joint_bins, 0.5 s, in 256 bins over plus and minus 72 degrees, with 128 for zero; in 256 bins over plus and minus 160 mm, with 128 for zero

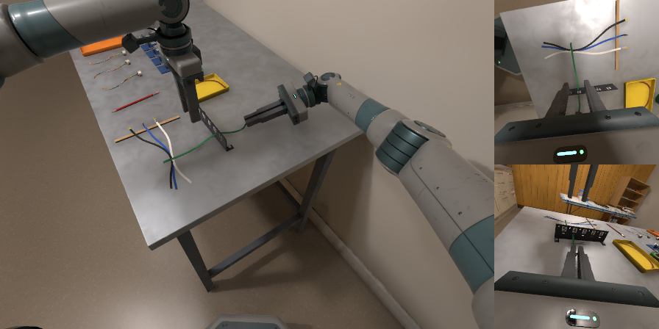R joints 66 13 -70 35 -41 83 -107, 714 20 35, -28 92 -29, 94 32 12, 6. L joints 91 34 -86 96 92 -95 8, 633 167 133, 0 0 -100, 82 57 0, 38. Torso joints 657. Camera 132 4 556, 62 2 -79, 4 -100 0

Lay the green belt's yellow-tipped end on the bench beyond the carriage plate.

128 128 128 128 128 128 128 52 128 128 128 128 128 128 128 76 128
